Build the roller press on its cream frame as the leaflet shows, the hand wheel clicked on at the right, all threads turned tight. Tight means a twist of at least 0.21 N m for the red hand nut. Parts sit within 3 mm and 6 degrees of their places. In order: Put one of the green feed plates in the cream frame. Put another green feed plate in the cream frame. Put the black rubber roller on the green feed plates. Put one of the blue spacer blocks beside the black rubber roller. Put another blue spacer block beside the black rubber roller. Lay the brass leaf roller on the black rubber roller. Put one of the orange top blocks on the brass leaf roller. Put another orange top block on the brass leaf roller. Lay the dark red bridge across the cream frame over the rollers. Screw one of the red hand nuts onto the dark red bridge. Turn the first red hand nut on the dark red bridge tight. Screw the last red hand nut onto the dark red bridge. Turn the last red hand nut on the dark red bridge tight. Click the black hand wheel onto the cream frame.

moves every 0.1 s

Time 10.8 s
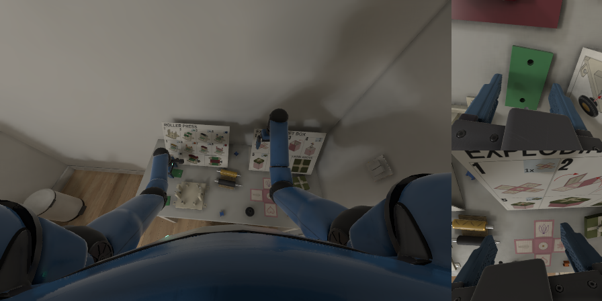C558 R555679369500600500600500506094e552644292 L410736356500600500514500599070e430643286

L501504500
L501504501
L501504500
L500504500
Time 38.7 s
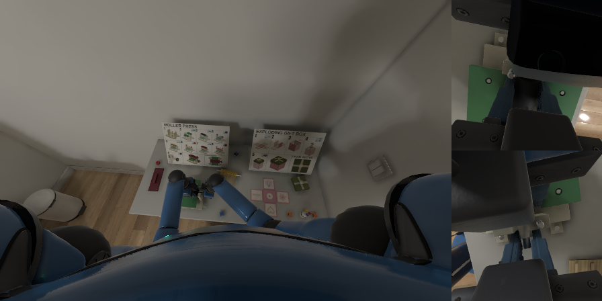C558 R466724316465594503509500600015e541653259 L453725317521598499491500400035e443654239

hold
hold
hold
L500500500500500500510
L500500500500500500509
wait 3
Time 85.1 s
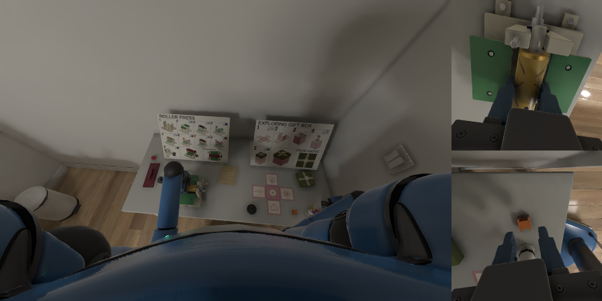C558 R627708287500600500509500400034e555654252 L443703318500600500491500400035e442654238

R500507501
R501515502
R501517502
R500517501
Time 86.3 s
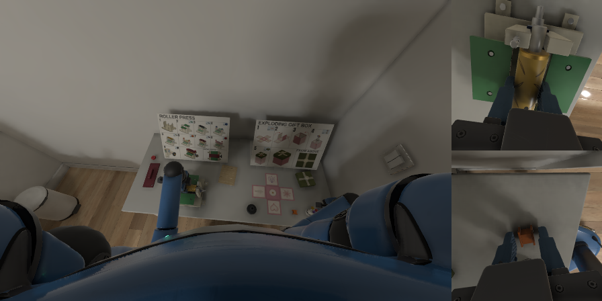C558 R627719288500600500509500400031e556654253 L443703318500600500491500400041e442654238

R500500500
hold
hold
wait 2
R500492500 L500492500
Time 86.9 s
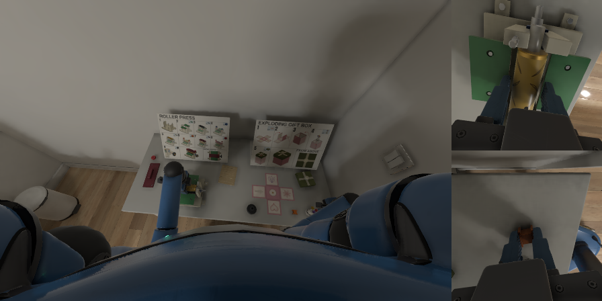C558 R627719288500600500509500400020e556654253 L443703318500600500491500400046e442654238

R500483500 L500483500501500500500
R500475500 L500474501503500500500
R500470500 L500470501505500500500
R500474499 L500474501505500500500
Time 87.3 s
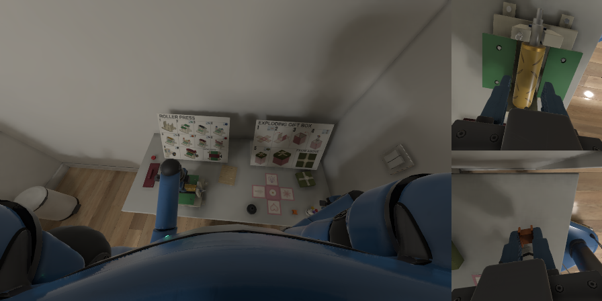C558 R627709288501600500509500400020e556654252 L443693318500600505491505401046e442654238

R500482499 L500482501504500500500
R500491500 L500491501
hold
hold
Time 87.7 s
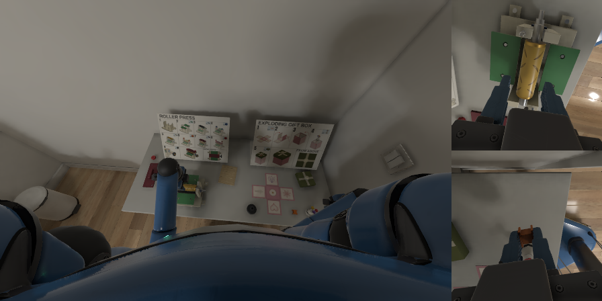C558 R627704288500600500509500400020e556654253 L443688318500600508491508401046e442654237

hold
R500499500 L500499500
R500494500e500495500 L500495500e500495499
R500487500e500487500 L500487500e500487499
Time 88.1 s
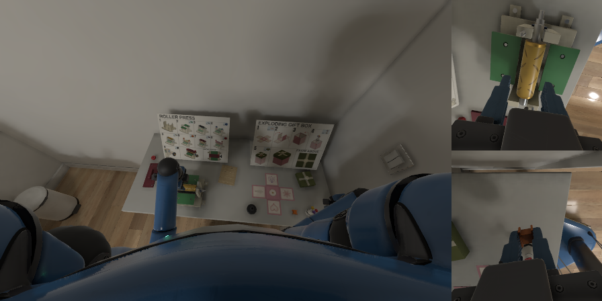C558 R627704288500600500509500400020e556654253 L443688318500600508491508401046e442654237

R500480500e500481500 L500479500e500481500
R500476500e501479500 L500476500e500479501
R500475500e501479500 L500476500e500479501
R500479500e500479500 L500478500e500479500
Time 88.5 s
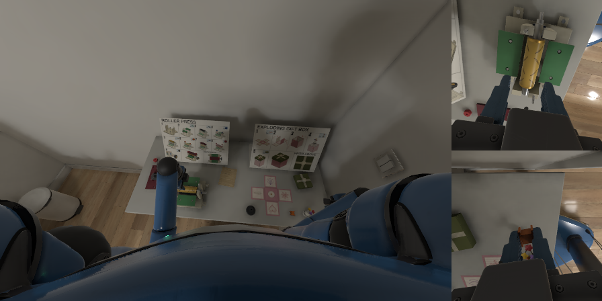C558 R627702288500600500509500400020e556654253 L444687319500600508491508401046e442654238

R500485499e500480500 L500485500e500479497
L500494499
R500499500
hold
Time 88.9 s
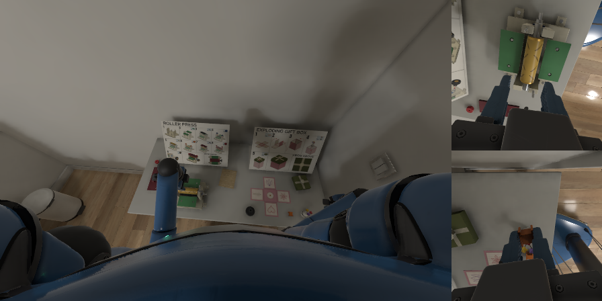C558 R627704288500600500509500400020e556654253 L444689318500600508491508401046e442654237

hold
hold
hold
B500505497
B499513492
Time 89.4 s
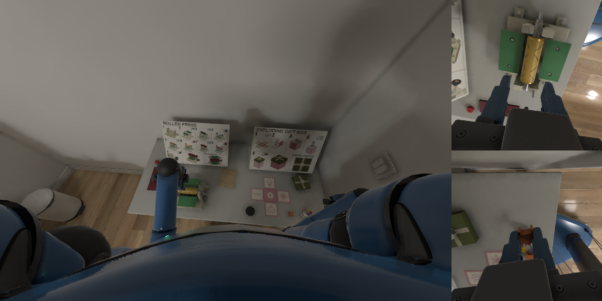C558 R627704288500600500509500400020e555654253 L443688318500600508491508401046e442654237

B498523486
L496500500 B497531481
B497538477
B497544474
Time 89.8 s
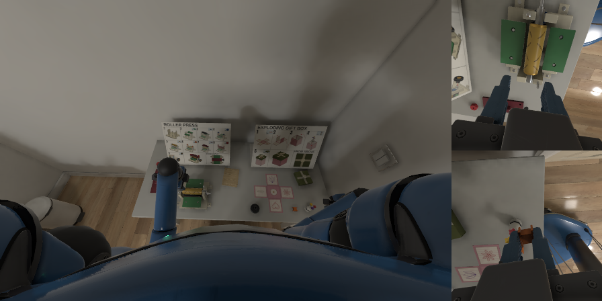C558 R627704288500600500509500400020e555654253 L443688319500600508491508401046e442654238

B497549471
B497552468
B497553467
B497553467
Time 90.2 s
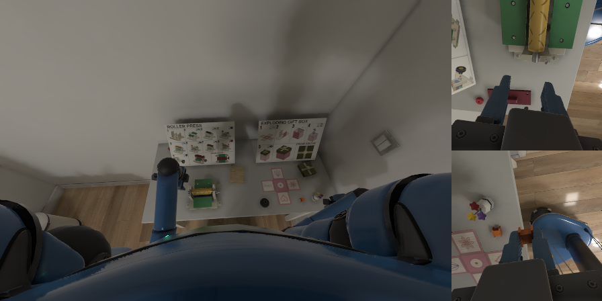C558 R627704288500600500509500400020e556654253 L443688319500600508491508401046e442654238

B497551469
B497548471
B497543474
B498536478
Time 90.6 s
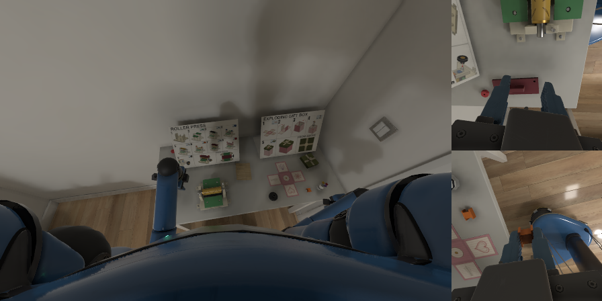C558 R628703288500600500509500400020e557654253 L444688319500600508491508401046e443654238

B498528483
B499519488
B499510493
hold
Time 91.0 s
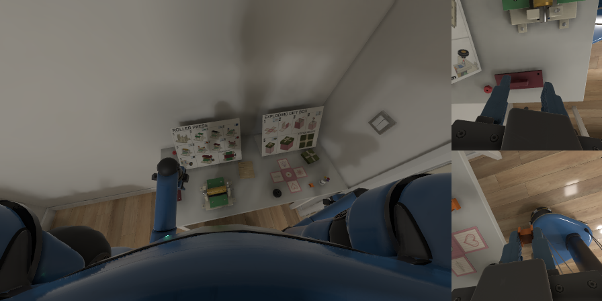C558 R628703288501600500509500400020e557654253 L444688319500600508491508401046e444654238

hold
hold
hold
hold
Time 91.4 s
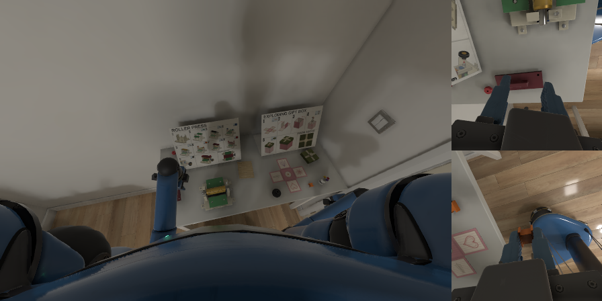C558 R627704288500600500509500400020e555654253 L443688318500600508491508401046e442654238

hold
hold
hold
hold
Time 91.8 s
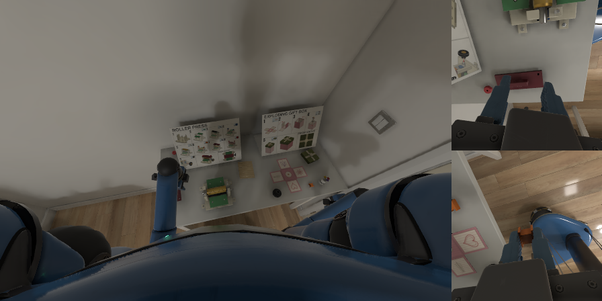C558 R628704288500600500509500400020e556654253 L444688318500600508491508401046e443654238

R492500504500497500500
R482499510500493500500
R469499516500488500500
R458498522500483500500
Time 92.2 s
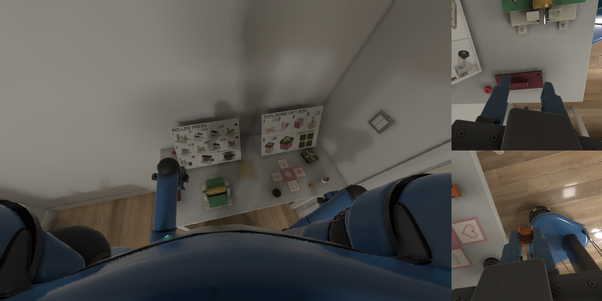C558 R620704292500600500520500402020e552654251 L443688318500600508491508401046e442654238

R450498525500480500500
R447499527500479501500
R446499529501478501500
R446499529501478501500
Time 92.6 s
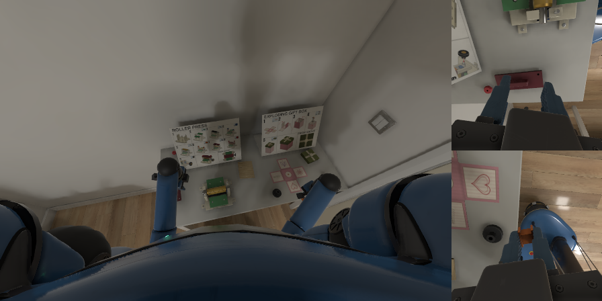C558 R597703304501600500550499413020e545654244 L444688318500600508491508401046e443654238

R446498528500478501500
R445498527500478501500
R443498524501478501500
R442499519500477502500
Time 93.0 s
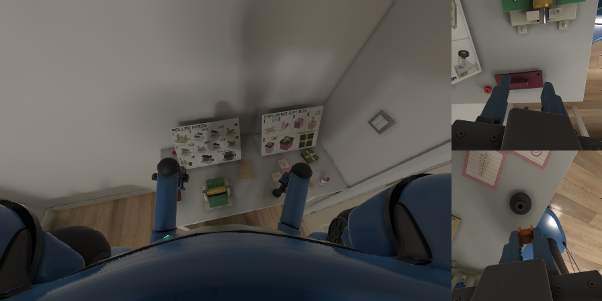C558 R573702316501600500576499435020e547654241 L443688318500600508491508401046e442654237

R440499514500477502500
R439498509500478501500
R439498505500478501500
R439498503500478501500
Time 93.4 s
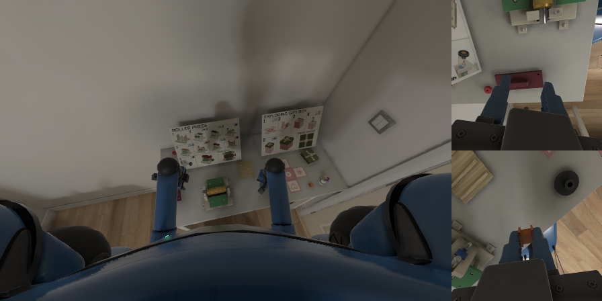C558 R546702320501600500593499464020e551654242 L443688318500600508491508401046e442654238

R438498501500478501500
R438498501500478502500
R438498502500478502500
R441499502500479501500
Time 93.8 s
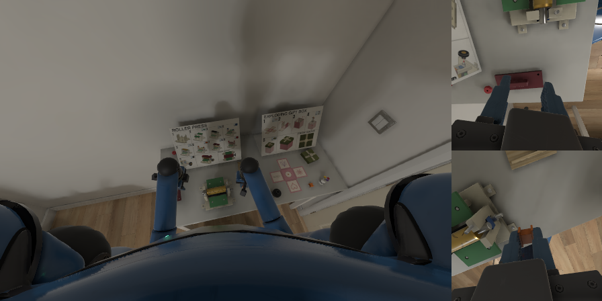C558 R519701321501600500600499497020e551654249 L443688319500600508491508401046e442654238

R449501501500482501500
R460504501500486501500
R476509501500491501500
R490513501
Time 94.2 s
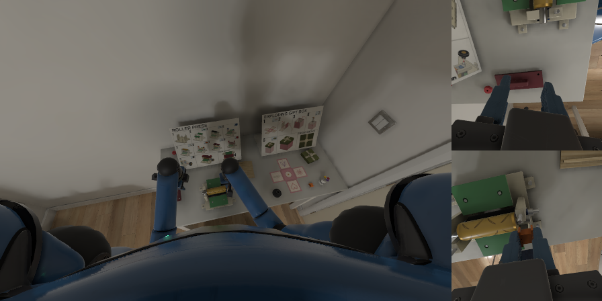C558 R502703321500600500598500519020e546654255 L444688318500600508491508401046e443654237

R497509500
R499503500500500500500
R500500500
hold
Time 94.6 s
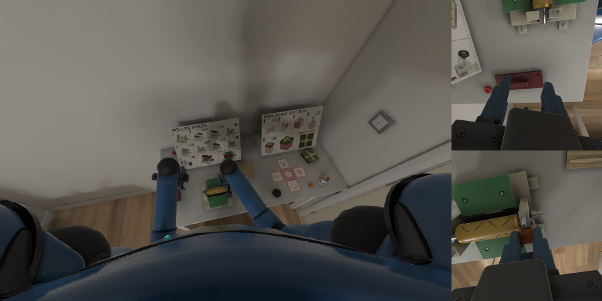C558 R500706321500600500598500520020e546654256 L443688318500600508491508401046e442654238

hold
R500502500500499500500
R500504500
R500504501
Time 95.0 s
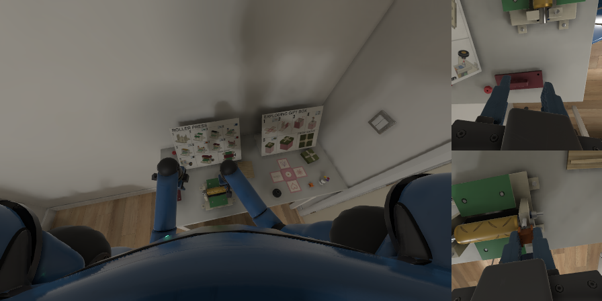C558 R500707321500600500598500520020e546654256 L443688318500600508491508401046e442654238

R500504501
R500505500
R500505500
R500505500
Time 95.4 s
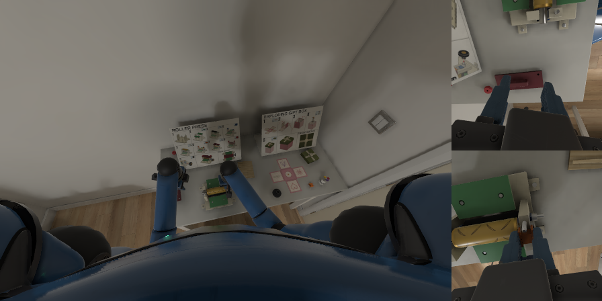C558 R500709322500600500598500520020e546654256 L443688318500600508491508401046e442654237

R500505500
R500505500
R500505499
R500504500
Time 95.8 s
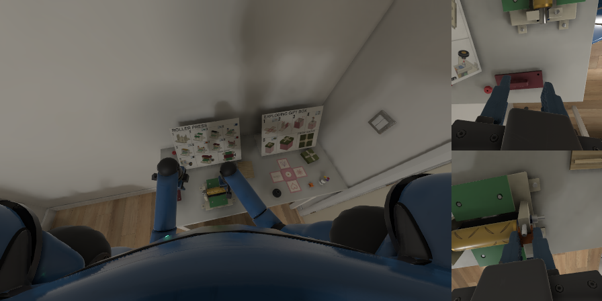C558 R500711322500600500598500520020e546654256 L443688318500600508491508401046e442654237

R500504500
hold
hold
R500500500500500500510
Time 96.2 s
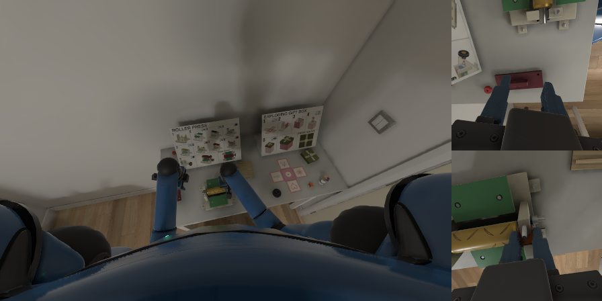C558 R500712322500600500598500520020e546654256 L443688319500600508491508401046e442654238

R500500500500500500508
hold
hold
R501499499 L499500500500499500484
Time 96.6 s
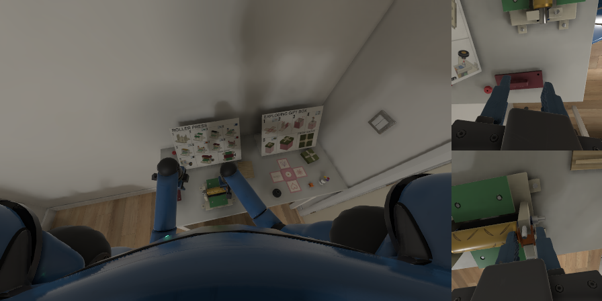C558 R500712322500600500598500520028e546654256 L443688318500600508491508401046e442654237

R501491500 L497504501500493499500
R502482500500500500506 L493509502499486499500
R508474501500503500500 L488515503499475498500
R518472502499507500500 L484521505499466498500
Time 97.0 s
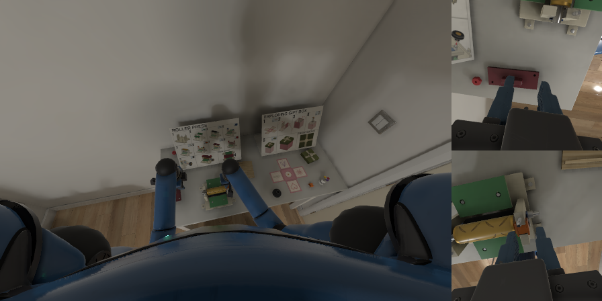C558 R503703322500600500599500517033e547654255 L439694320500600507521507402031e443654238

R533482503499511500500 L481526506498459498500
R546495503500515500500 L478528507498454498500
R554504504500519500500 L478528507499453498500
R558509504500520499500 L478529507499452498500
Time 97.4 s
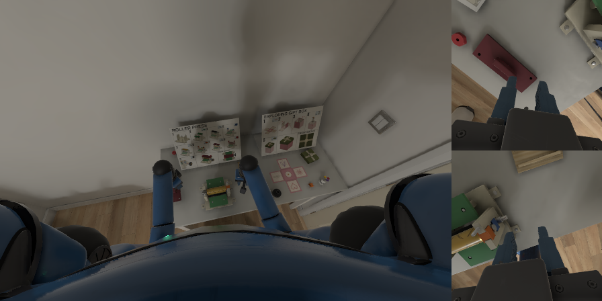C558 R524702323499600500600501492034e550654250 L430706323500600504579502438030e443654241

R559511504500520499500 L477529506498452499500
R559512505500520499500 L477528506498453499500
R559512505500520499500 L479526506499458499500
R559512505500520499500 L483522506499464500500
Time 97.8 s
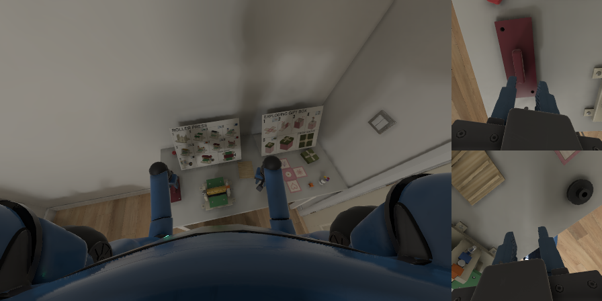C558 R550707325499600500593501463034e550654246 L420719326501600501600499502030e442654247

R559511504500520499500 L488515504499473501500
R559511505500521498500 L492509502499483500500
R560511505500521498500 L496505501500491500500
R559512505500520499500
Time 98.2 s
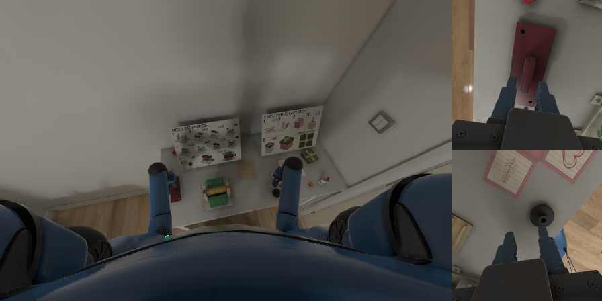C558 R576711327499600500577500436034e550654251 L417723327500600500597500525030e440654251

R559512505500520499500
R560511505500520499500
R559511505500520499500
R560511505500521498500
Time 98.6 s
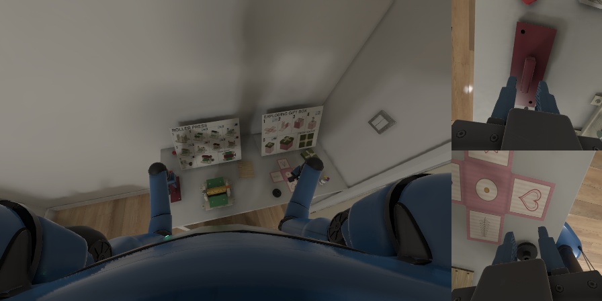C558 R602717329499600500554500416034e557653261 L417722327500600500597500525030e440654251

R559511505500520499500
R558510505500520499500
R554509504500518499500
R547508504500516499500
